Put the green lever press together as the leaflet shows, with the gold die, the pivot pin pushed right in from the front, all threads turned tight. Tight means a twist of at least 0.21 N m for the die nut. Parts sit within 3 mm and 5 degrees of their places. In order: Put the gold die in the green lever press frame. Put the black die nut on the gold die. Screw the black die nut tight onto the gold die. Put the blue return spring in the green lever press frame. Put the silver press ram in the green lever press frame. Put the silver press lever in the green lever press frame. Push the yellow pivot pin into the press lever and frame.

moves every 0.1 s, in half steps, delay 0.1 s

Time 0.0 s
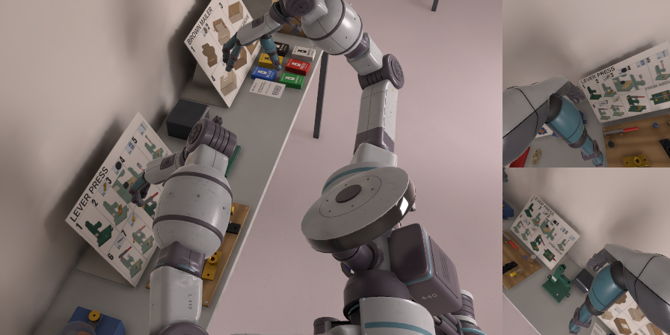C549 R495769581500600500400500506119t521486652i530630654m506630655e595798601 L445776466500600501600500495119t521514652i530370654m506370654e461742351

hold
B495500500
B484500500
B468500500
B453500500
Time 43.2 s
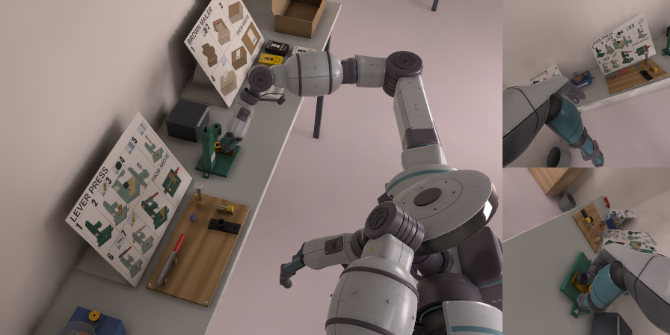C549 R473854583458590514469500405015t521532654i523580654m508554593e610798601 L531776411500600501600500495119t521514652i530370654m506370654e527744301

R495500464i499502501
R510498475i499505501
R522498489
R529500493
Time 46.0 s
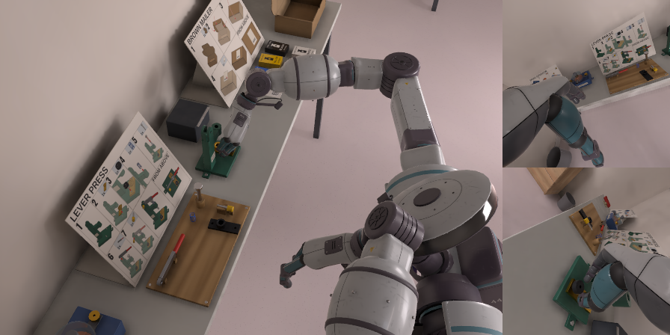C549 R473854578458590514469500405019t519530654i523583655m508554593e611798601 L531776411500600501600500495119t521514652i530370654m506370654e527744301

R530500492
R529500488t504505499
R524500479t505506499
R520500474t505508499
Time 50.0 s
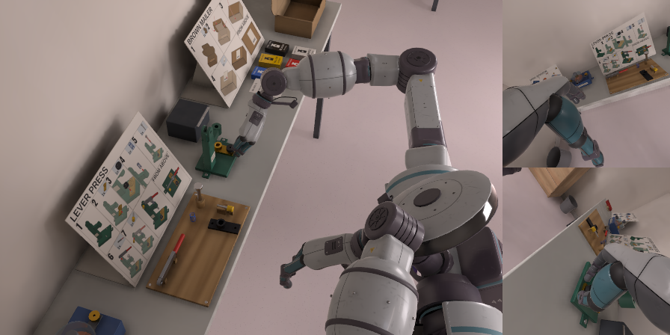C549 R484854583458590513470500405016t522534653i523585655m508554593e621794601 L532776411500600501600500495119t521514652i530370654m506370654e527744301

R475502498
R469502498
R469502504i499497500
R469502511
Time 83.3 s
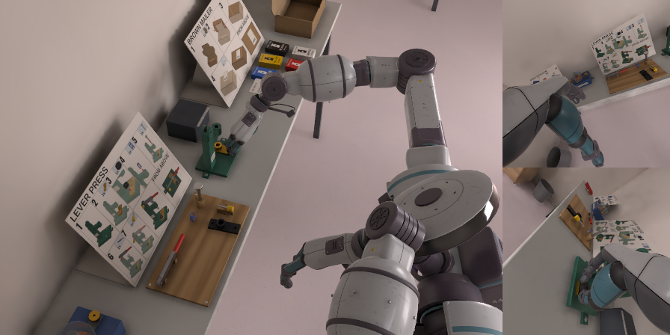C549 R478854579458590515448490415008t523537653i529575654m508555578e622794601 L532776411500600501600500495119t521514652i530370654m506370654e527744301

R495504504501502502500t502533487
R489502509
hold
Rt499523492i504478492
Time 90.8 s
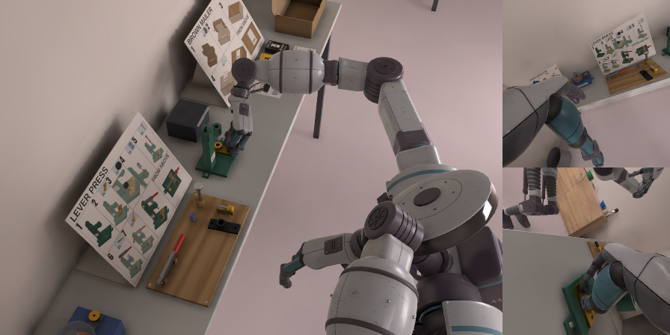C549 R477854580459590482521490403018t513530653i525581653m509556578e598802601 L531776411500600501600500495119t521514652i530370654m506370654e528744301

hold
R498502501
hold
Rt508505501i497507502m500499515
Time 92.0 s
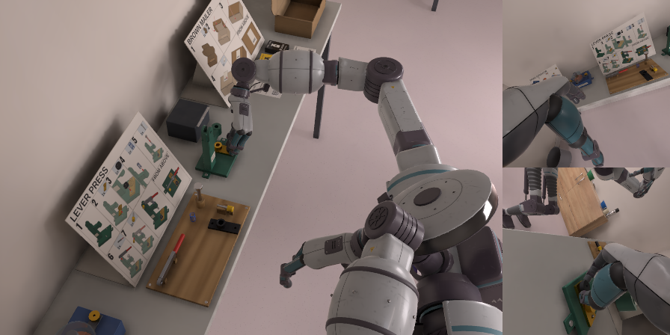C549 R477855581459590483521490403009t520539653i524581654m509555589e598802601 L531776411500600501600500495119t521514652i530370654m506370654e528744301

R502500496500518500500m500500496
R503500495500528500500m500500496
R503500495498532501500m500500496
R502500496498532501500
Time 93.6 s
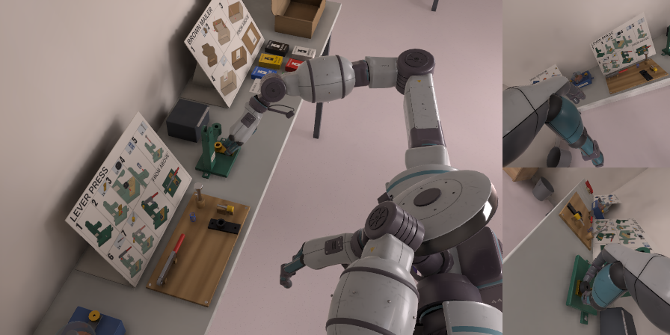C549 R477855580458590516447490416009t514538653i524578653m509556579e621794601 L531776411500600501600500495119t521514652i530370654m506370654e528744301

R503498500500504500500t519536486i504476491
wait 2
Rt515527491i502481494
Rt505510498i500494498
Rt500499500i499500500
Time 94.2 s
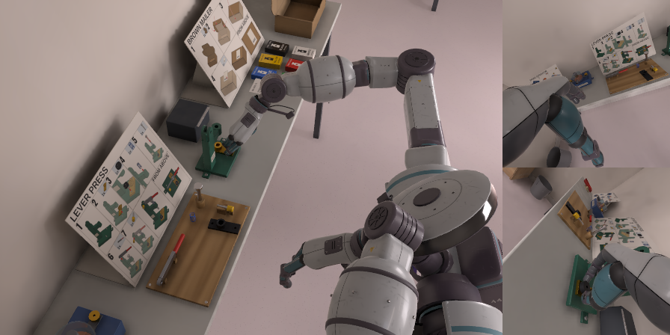C549 R477855580458590516447490416009t514538653i525579653m509556579e621794601 L531776411500600501600500495119t521514652i530370654m506370654e528744301

Ri499501500
Rt501500500
R498500501t501500500i500501500
Rt501498500i500502500
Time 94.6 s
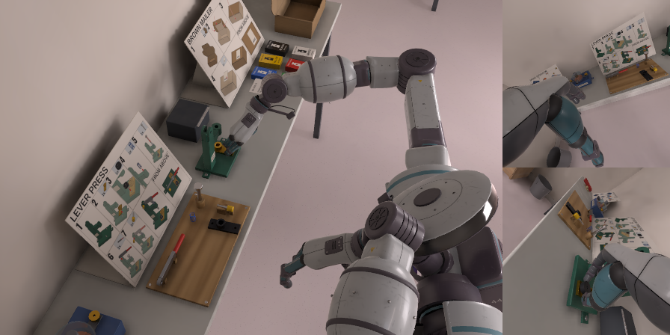C549 R478855580459590516446490416013t513536653i524581654m509556579e622794601 L531776411500600501600500495119t521514652i530370654m506370654e528744301

Rt501497500i500503500
Ri500503500
Rt502498500m500499502
R500500500500496500500t504497500i499502500m500499507
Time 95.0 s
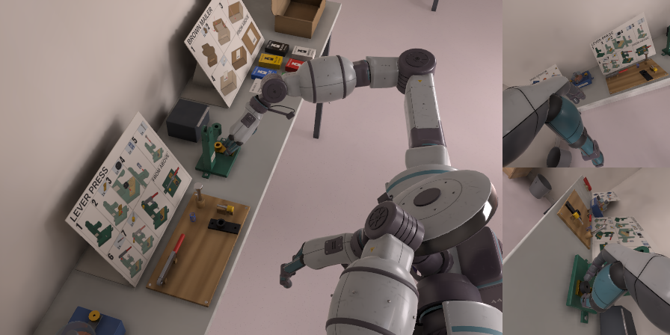C549 R477855580459590516446490417017t514533653i524584654m509556579e622794601 L531776411500600501600500495119t521514652i530370654m506370654e528744301

R501500504500472500500t505498500i499502501m500498509
R502500506500446500500t505499500i499501501m500499509
R499500508500428500500m500500507
R497502508499418498500i500498500
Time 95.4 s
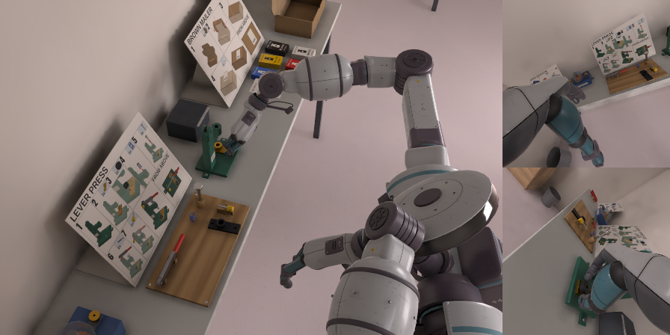C549 R478855580455589504474491404019t520531653i523586655m509554590e615797601 L532776411500600501600500495119t521514652i530370654m506370654e528744301

R495500510499414498500
R494500508499414498500i500499500e380530496
R495500504500434497500
R496498501500466497500
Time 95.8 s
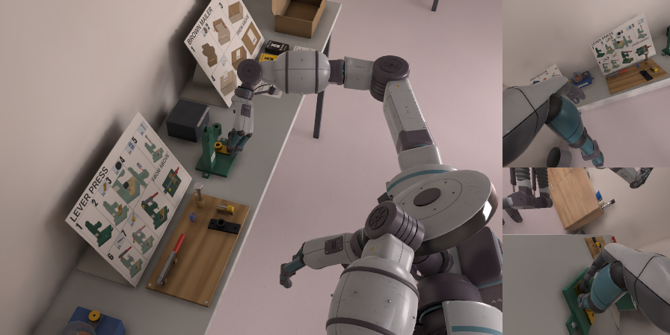C549 R477855581459589480525490404018t521531653i523585655m509554592e595802601 L531776411500600501600500495119t521514652i530370654m506370654e528744301

Rm499500501
hold
R500500500502500499500
Rt501501500i500499500
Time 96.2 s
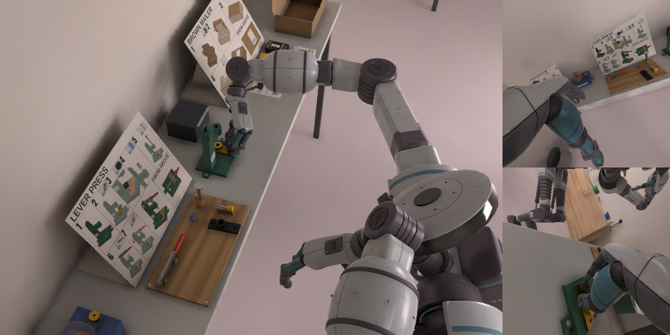C549 R477854581462589477532489406018t521531653i523585655m508554593e593803600 L532776411500600501600500495119t521514652i530370654m506370654e528744301

Rt500504500i500496500
Ri500496500
Rt500504500i500495500
Rt500504500i499500500
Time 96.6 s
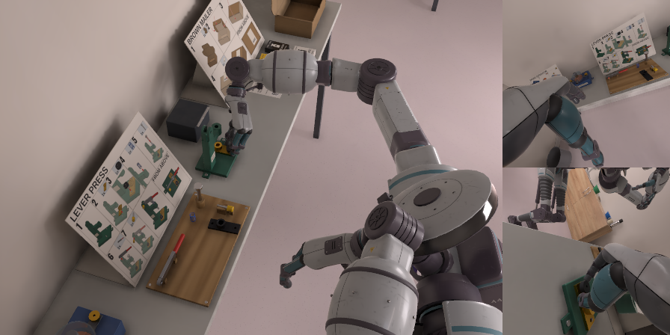C549 R477855581462590477532490406015t521533653i523582655m508554593e593803600 L531776411500600501600500495119t521514652i530370654m506370654e528744301

Rt501504500
Rt500505500
Rt500506500
Rt500506500
Rt500507500i500499500
Rt500509499
Rt501506498i501497499
Rt502518494i502484495m500500497
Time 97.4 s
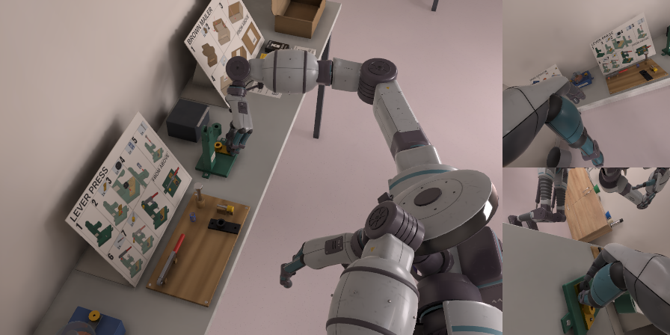C549 R477854581462590478532490406011t521537654i523582655m508554593e593803600 L531776411500600501600500495119t521514652i530370654m506370654e528744301

Rt504530489i505472491m501499496
R500502497500502500500t505538485i506466487m501500496
R500502494500512500500m500500496
R502504496497524500500m500500496
R502504496497530500500m500500496
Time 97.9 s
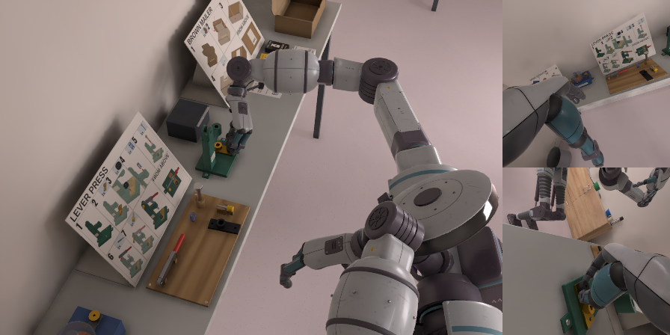C549 R477854581460590481526491404008t521538654i526580655m509554587e597802601 L531776411500600501600500495119t521514652i530370654m506370654e528744301

R502502496497530500500m500500496
R502502496500532500500
R500502494500532500500t508537485m500500496
R500502494500532503500
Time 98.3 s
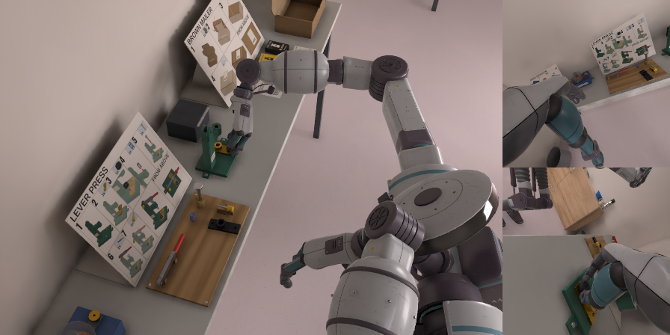C549 R478855580457590491502490400008t517538653i527578654m509554582e605800601 L531776411500600501600500495119t521514652i530370654m506370654e528744301

R499500496500532503500
R500500497501532502500t513538485i502471488m500501498
R500500497501534502500
R497500497501534502500
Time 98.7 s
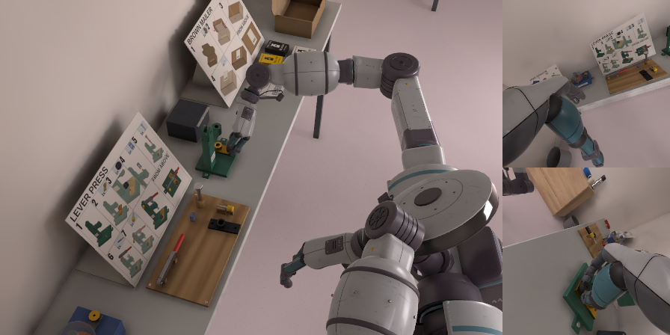C549 R478855580456590500481490402008t513537653i526577653m509555579e613798601 L531776411500600501600500495119t521514652i530370654m506370654e528744301

R497500497501534502500t517539485i502473490m500501499
R496500498501534502500t519540485
R494500500501532502500
R491500502500522503500
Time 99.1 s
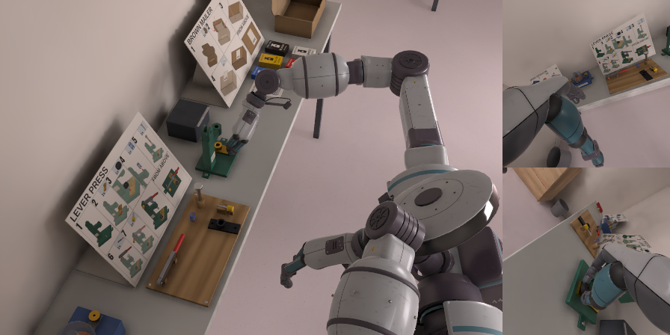C549 R479855579457590509461491409009t515537654i524576653m509556578e619796601 L532776411500600501600500495119t521514652i530370654m506370654e528744301

Rt518540484i504474490
hold
hold
Rt515538486i504474490
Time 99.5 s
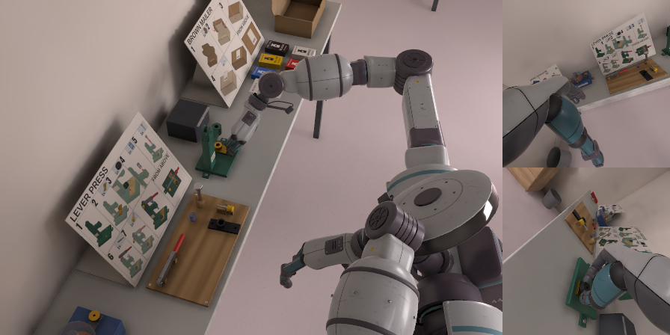C549 R478854580457589511457490410010t517537654i524577654m509556578e620795601 L532776411500600501600500495119t521514652i530370654m506370654e528744301

Rt508519495i501487496
Rt499500500i500499500
Rt500499500i500501500
R497502503
Rt501500500i500501500
Rt501499500i500501500
Rt501495499i499505500m500500502
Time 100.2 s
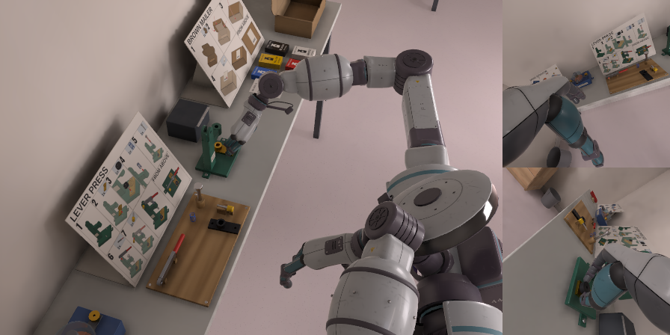C549 R477855580457589511457490410014t517534654i524580654m509556578e620795601 L531776411500600501600500495119t521514652i530370654m506370654e528744301

Rt503493499i498508500m500499507
Rt503497499i498507500m500498509
Rt503500500i499503500m500499509
R500500503502480499500t502502500i500499500m500500507
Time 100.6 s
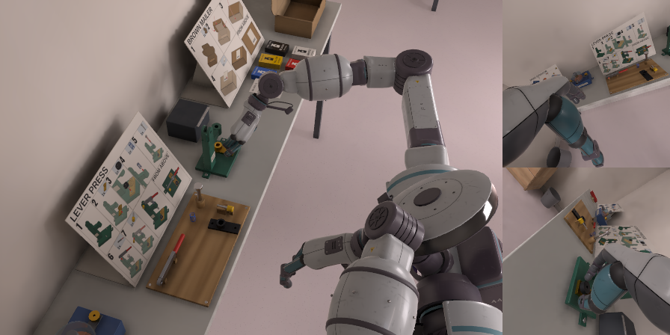C549 R477855580457589511456490411022t520529653i522588654m509554586e620795601 L531776411500600501600500495119t521514652i530370654m506370654e528744301

R498500507502446499500m500500503
R497500508500420500500i500497500m500500503
R494502508499406498500
R495502507499416498500t500501500
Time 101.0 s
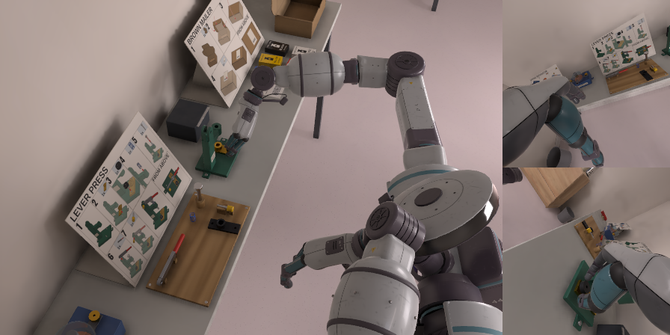C549 R477854580455589494494491401019t521530653i522586654m509554592e606800601 L531776411500600501600500495119t521514652i530370654m506370654e528744301

R497500503499450498500
R500500500500482497500
hold
hold
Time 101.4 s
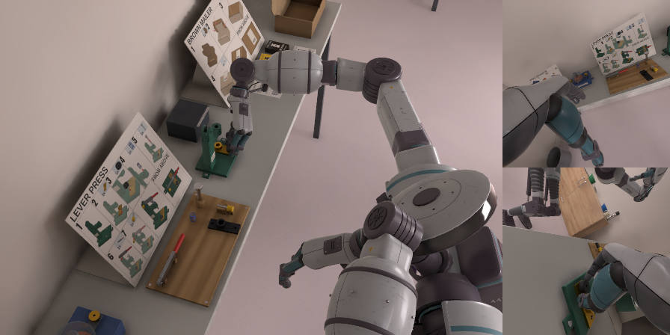C549 R477855580459589480524490404018t521531653i523585654m509554593e597803601 L531776411500600501600500495119t521514652i530370654m506370654e528744301

hold
hold
hold
R498502501
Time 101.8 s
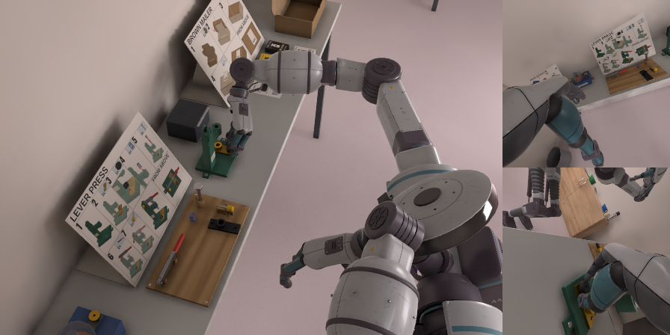C549 R477855580460590481524490403018t521531653i523585654m509554593e596803601 L531776411500600501600500495119t521514652i530370654m506370654e528744301

hold
hold
hold
Rt500502500
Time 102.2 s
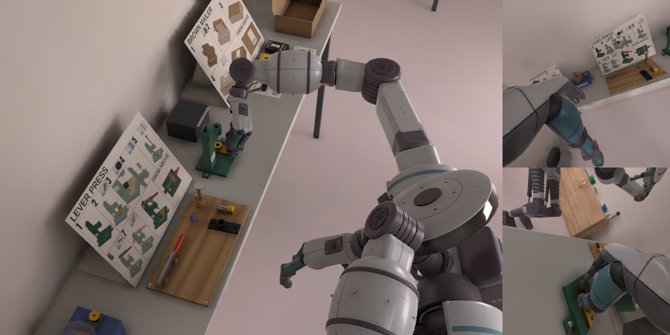C549 R477855581460590481524490403017t521532653i523585654m509554593e596803601 L531776411500600501600500495119t521514652i530370654m506370654e528744301

Rt500504500i500497500
hold
Rt500504500
Rt500504500i500497500
Rt500505500
Rt501505500i500501500
Rt501506499i500502500
Rt501507499
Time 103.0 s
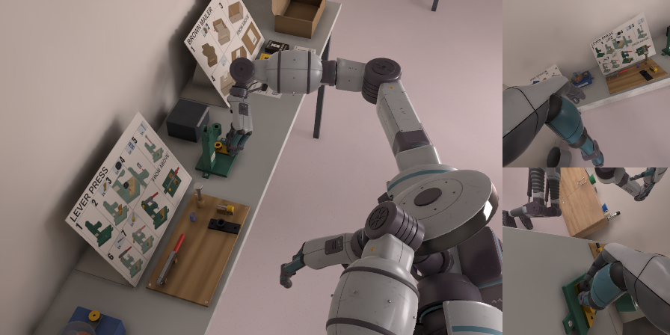C549 R477855581460590481524490403013t521536654i523584655m509554593e596803601 L531776411500600501600500495119t521514652i530370654m506370654e528744301

Rt501507499
Ri500496499
R499502496t501508498i501494499m500500498
R499502496500504500500m500500497
R500502494500516500500
R500502494499526498500i500496499m500500498
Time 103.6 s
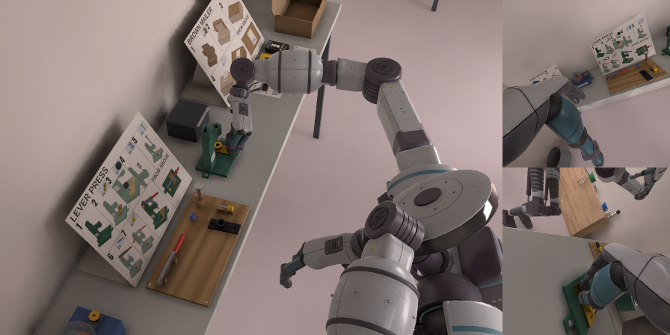C549 R477855581459590484519491402011t521537654i524582654m509554590e598802601 L531776411500600501600500495119t521514652i530370654m506370654e528744301

R502502496499530498500
R500502494498532501500t502508498i500496499
R502500496498532501500
R502500496498532501500t504510498i501495499m500500499
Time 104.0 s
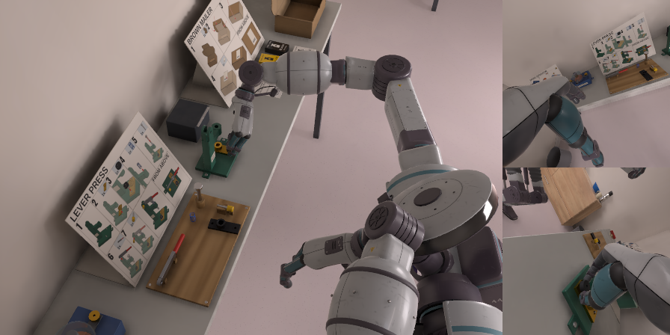C549 R477855580457590492498491400011t519537653i523581654m509554589e606800601 L531776411500600501600500495119t521514652i530370654m506370654e528744301

R502500496498532501500t505511497i501494499m500500498
R502500496500532500500t505512497i501493499
R503498495500532500500t505513497
R503498495501532502500t506514497i500492498m500500499
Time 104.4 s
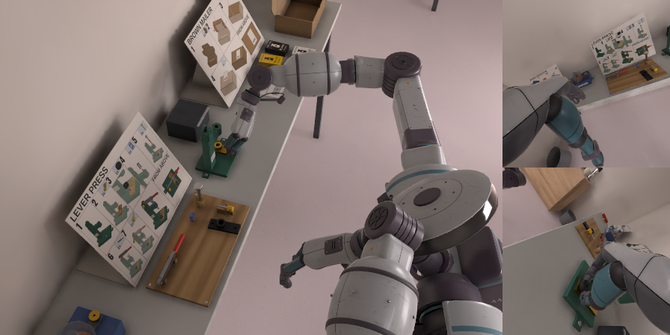C549 R477855580456590502476491403010t517537653i524580654m509554587e613797601 L531776411500600501600500495119t521514652i530370654m506370654e528744301

R503498495500532503500t507515496e537492500
R502498496500532503500t509516496i501491497m500500499
R502498496500534500500t509517495i501490497m500500499
R502498496500530500500t510518495
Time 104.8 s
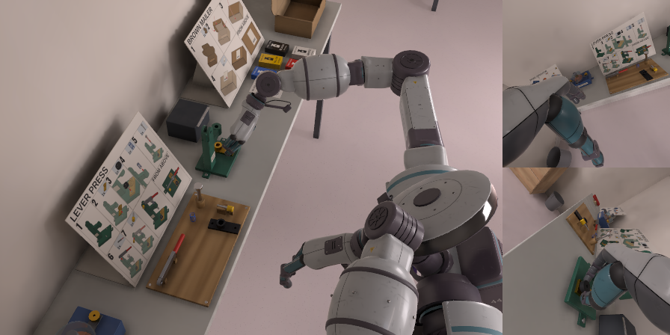C549 R477855580457590512455491411009t516537653i524579654m509554586e619796601 L531776411500600501600500495119t521514652i530370654m506370654e528744301

Rt510519495i501489497m500500499
Rt510520495i501488497m500500498
Rt511521494i502487497
hold
R502500499500502500500t509519495i501488497
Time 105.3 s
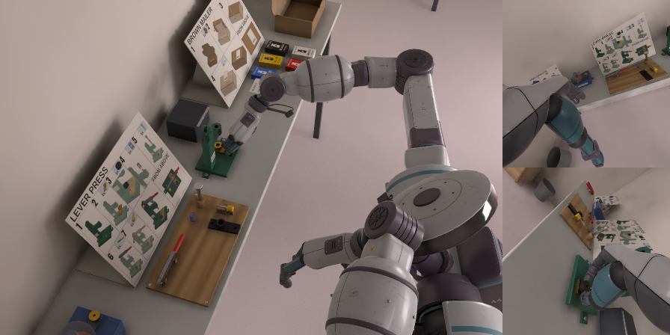C549 R477855580458589515449490414009t517537653i524579654m509554584e620795601 L531776411500600501600500495119t521514652i530370654m506370654e528744301

R502500499t504508498i500495498
Rt499500500i499500500
Rt500499500i500501500
Ri500501500
Rt501500500i500501500
Rt502498500i500502500
Rt501496500i499504500
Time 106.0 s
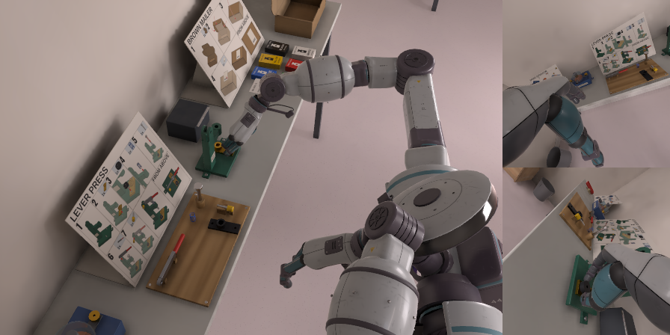C549 R477855580458590515449491415013t516535653i523582654m509554584e621795601 L531776411500600501600500495119t521514652i530370654m506370654e528744301

Rt501497500
Rt502497500m500500503
R500498500t503498500m500500506
R500484500t503499500i500500501m500500506
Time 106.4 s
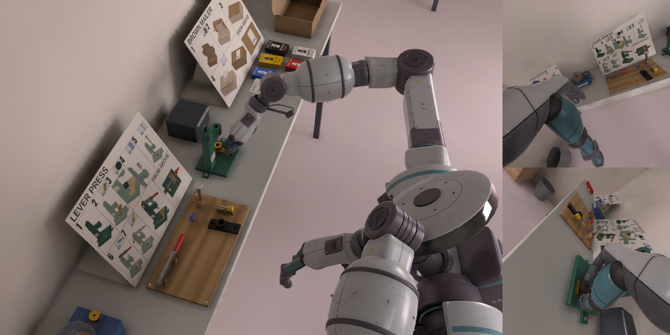C549 R477855580458590515449491415019t518531653i523585654m509554586e621795601 L531776411500600501600500495119t521514652i530370654m506370654e528744301

R499464498t503499500m500499504
R497456487500506500500t502500500m499500503
R491458468500514497500
R484458439498522494500
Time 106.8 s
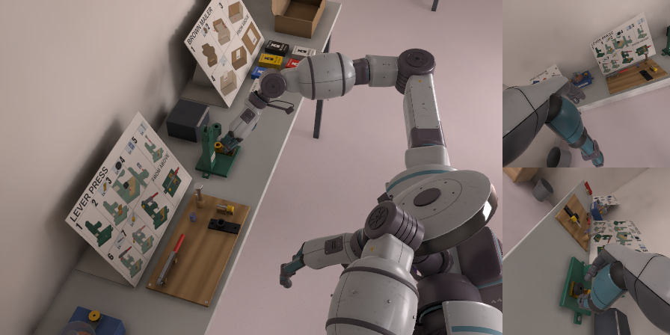C549 R477849578459590516446491416019t521530653i523586655m508554592e621794601 L531776411500600501600500495119t521514652i530370654m506370654e528744301

R476452415498528491500
R472450397498534491500
R467450389498536491500
R461456385496538493500
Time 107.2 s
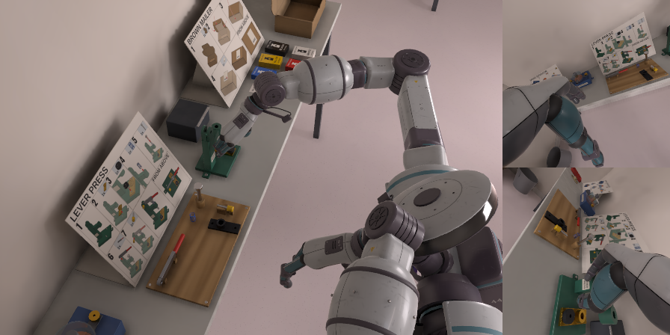C549 R472839561468592523430493429019t521530653i523586655m508554592e611797601 L531776411500600501600500495119t521514652i530370654m506370654e528744301

R458462385496540493500e385526496
R455472385495542491500e370522488
R451478386493544492500m500500501
R449498390493546492500
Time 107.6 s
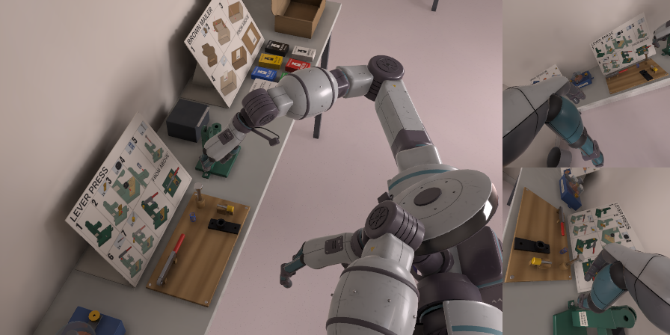C549 R464832538481594526413496452019t521530653i523586655m508554592e585802599 L531776411500600500600500495119t521514652i530370654m506370654e528744301

R446510398493546492500
R448528413492546491500
R453542427492546494500
R461556446492542494500e411522456
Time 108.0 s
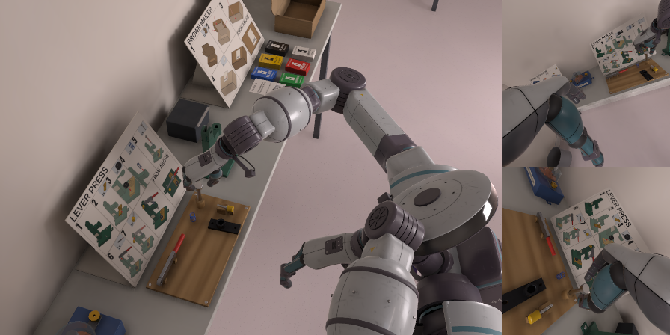C549 R454835519494597525402499482019t521530653i523586655m508554593e558808590 L531776411500600501600500495119t521514652i530370654m506370654e528744301

R469562461493538495500
R480562480495528497500
R491558492497518500500
R498536501
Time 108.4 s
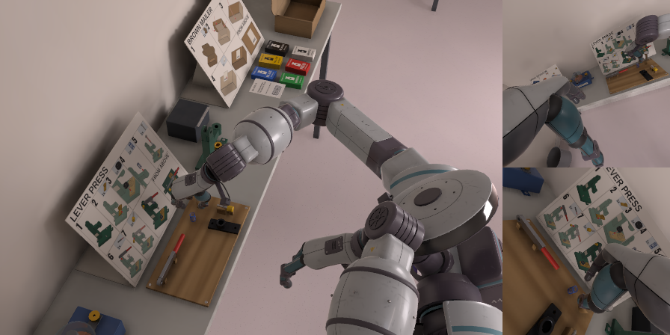C549 R449847512502598520400501506019t521530653i523586655m508554593e549813584 L531776411500600501600500495119t521514652i530370654m506370654e528744301

R502516499500502500500
hold
hold
hold
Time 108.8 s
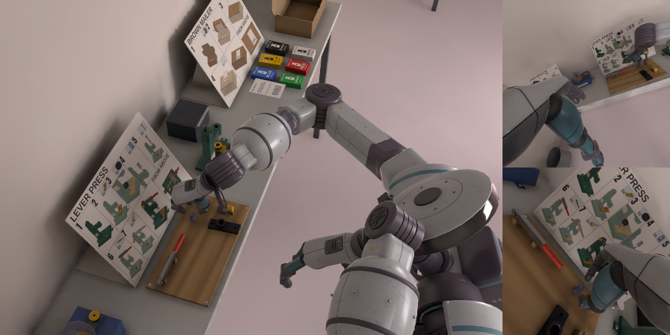C549 R449850511503598520400501508019t521530653i523586655m508554593e549814584 L531776411500600501600500495119t521514652i530370654m506370654e528744301

hold
hold
R501498502
hold
hold
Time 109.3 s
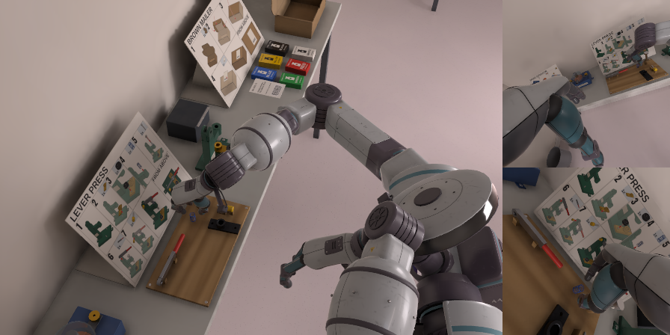C549 R449850512503598520400501508019t521530653i523586655m508554593e549813584 L531776411500600501600500495119t521514652i530370654m506370654e528744301

hold
R500512500501500502500t500503500i500496500
R502524499504500502500i500496499
R502530499t501512497i502488497m500500497
R500526500t500502500i500499500m500501500
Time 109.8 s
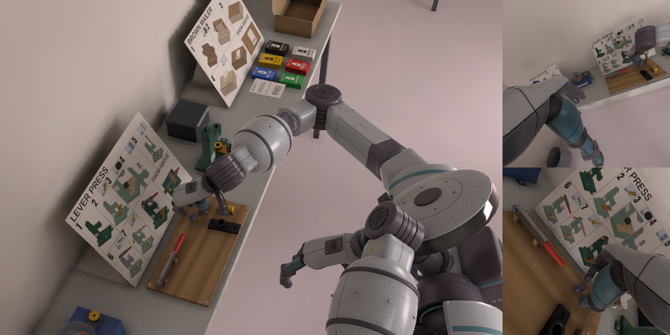C549 R449854512502598522400500508008t522538652i524577653m508554591e549815584 L531776411500600501600500495119t521514652i530370654m506370654e528744301

R500518500t500504499i500496499m500501500
Rt500496501i499505501m500500502
Rm500500501
Rt500497501
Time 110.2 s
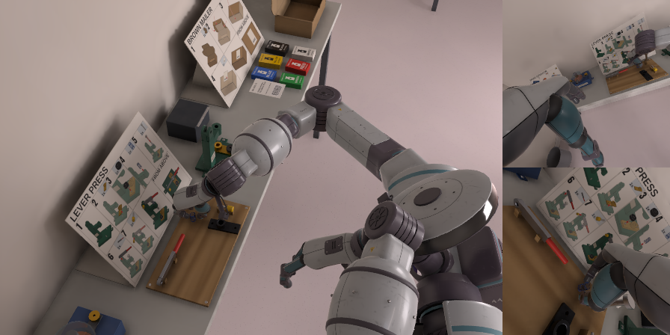C549 R449855512502598522400500508013t522535653i523582654m508554593e550816584 L531776411500600501600500495119t521514652i530370654m506370654e528744301

hold
Rt500503500i500498500
Rt500505500i500497500
Rt500505500
Rt499504500i500497500
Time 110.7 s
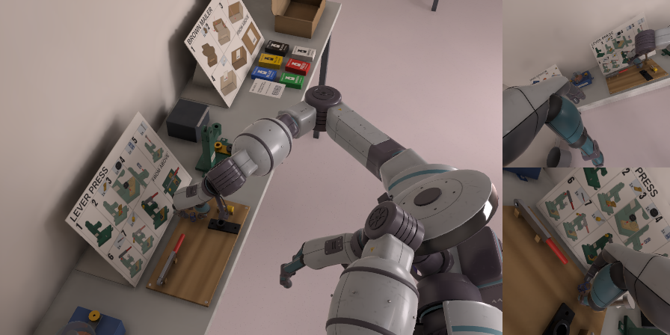C549 R449855512502598522400500508009t522538653i523580654m508554593e550816584 L531776411500600501600500495119t521514652i530370654m506370654e528744301

Rt500504500i501497500
Rt500504500i500497500
Rt500504500i500497500
Rt500501500i500499500
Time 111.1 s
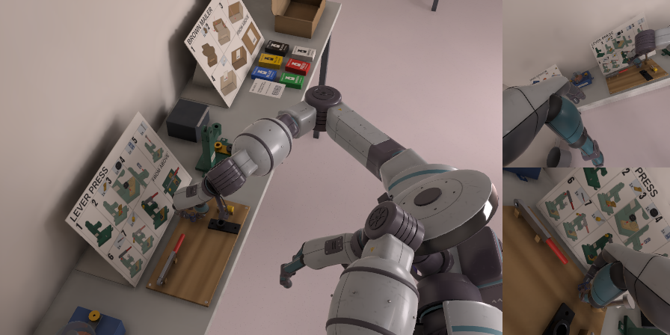C549 R449855512502598522400500508004t521542653i524577655m508554593e550816584 L531776411500600501600500495119t521514652i530370654m506370654e528744301

Rt501503499i501496499m500500498
Rt501507498i501493498m500499496
R500488500t501508497i501492497
R500466500t500509498i501491498m500500496e496482501
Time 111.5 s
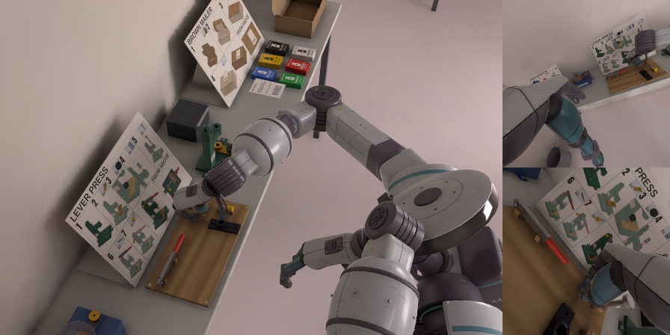C549 R449855512502598522400500508002t522543653i524576654m508554590e550816584 L531776411500600501600500495119t521514652i530370654m506370654e528744301

R500458500i501492498m500500496e496478501
R500474500t501509498m500500496
Rm500500496
R500502500
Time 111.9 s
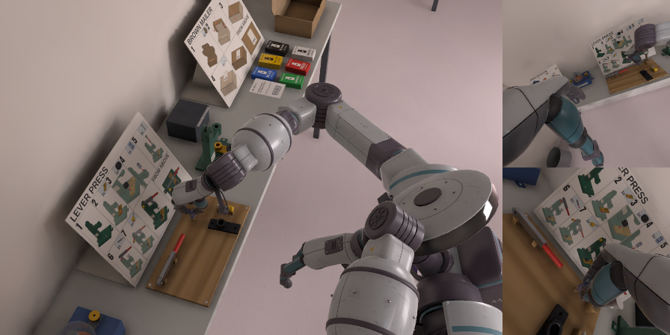C549 R449849512502598522400500508001t521543653i524576655m508554585e549813584 L532776411500600501600500495119t521514652i530370654m506370654e528744301

Rm500500496
R500496500
R503476503m500501497
R507450508
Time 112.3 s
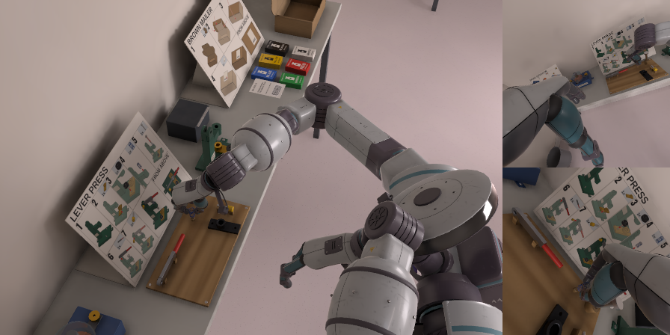C549 R449849512502598522400500508002t521543653i524576655m509554581e549812584 L531776411500600501600500495119t521514652i530370654m506370654e528744301

R516422521m500501498
R523408536498502501500
R532400555e539456524
R538404568499500498500e552458529
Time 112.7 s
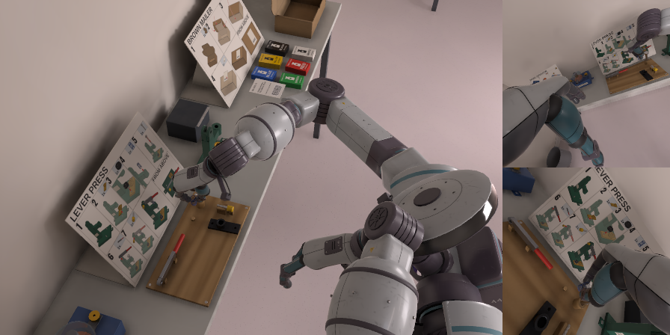C549 R453831518501598521400499509002t521543653i524576655m509555579e554806587 L531776411500600501600500495119t521514652i530370654m506370654e528744301

R538408583499500498500e566460533
R536420593
R534432603499502498500
R532448607497500497500
